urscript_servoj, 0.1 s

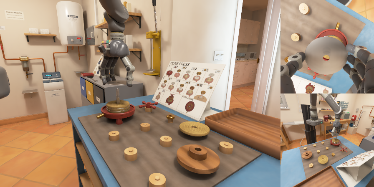R joints 42 33 42 109 -43 58 -92, 563 -73 202, -1 2 -100, 1 100 2, 108, tips 0 -69 176, 30 55 178, 0 62 178, -30 57 178. Torso joints 875. Base. Camera 21 -589 324, 79 57 -24, 58 -81 -1
servoj([0.7383, 0.5737, 0.7295, 1.9004, -0.7429, 1.0095, -1.5981])
rq_move(75)
set_thumb([0.000, -0.069, 0.176])
set_index([0.030, 0.055, 0.178])
set_middle([0.000, 0.062, 0.178])
set_ring([-0.030, 0.057, 0.178])
set_torso([0.875])
set_base([0.000, 0.000, 0.0000])

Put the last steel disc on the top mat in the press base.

servoj([0.6827, 0.5945, 0.7197, 1.8764, -0.7563, 1.0029, -1.5484])
rq_move(100)
set_thumb([0.000, -0.061, 0.177])
set_index([0.030, 0.052, 0.178])
set_middle([0.000, 0.056, 0.178])
set_ring([-0.030, 0.054, 0.178])
set_base([0.000, 0.000, -0.0002])
